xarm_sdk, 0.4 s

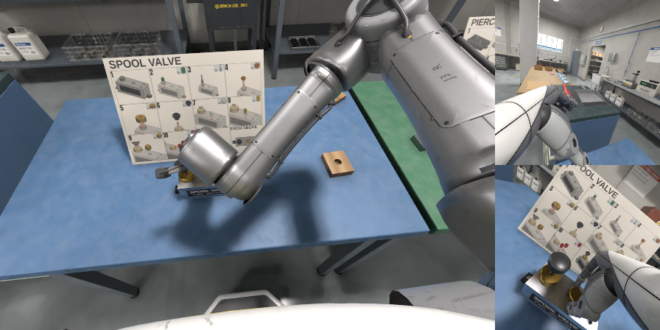R 476 59 78, 0 0 -100, 100 5 0, 18, tips 14 26 135, 17 72 136, 7 49 67, -11 47 60. L 412 514 330, 75 6 -66, -7 -98 -18, 104, tips 9 10 133, 25 -112 135, 6 -113 135, -11 -113 131. Base. Head -6 54. Camera 126 -6 578, 58 -6 -81, -10 -100 0
right.set_servo_cartesian([475.5, 59.3, 77.6, 180.0, 0.0, 92.8])
right.set_gripper_position(147)
right.move_thumb(14.5, 26.2, 134.8)
right.move_index(17.5, 71.8, 135.8)
right.move_middle(7.3, 48.8, 67.4)
right.move_ring(-10.7, 47.1, 60.0)
left.set_servo_cartesian([412.3, 513.6, 330.5, -165.1, -47.1, -15.2])
left.set_gripper_position(850)
left.move_thumb(8.8, 9.9, 133.1)
left.move_index(24.9, -112.5, 134.8)
left.move_middle(6.5, -112.5, 135.3)
left.move_ring(-11.4, -113.3, 131.3)
base.move(0.0, 0.0, 0.0)
head.move(-5.7, 54.0)

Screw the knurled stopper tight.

right.set_servo_cartesian([475.5, 59.5, 77.7, 180.0, 0.1, 92.8])
right.set_gripper_position(75)
right.move_thumb(15.3, 33.7, 134.9)
right.move_index(16.5, 67.3, 135.8)
right.move_middle(6.3, 46.8, 80.4)
right.move_ring(-10.8, 43.1, 71.0)
left.set_servo_cartesian([412.4, 514.4, 330.2, -165.0, -47.1, -15.2])
head.move(-5.6, 53.9)
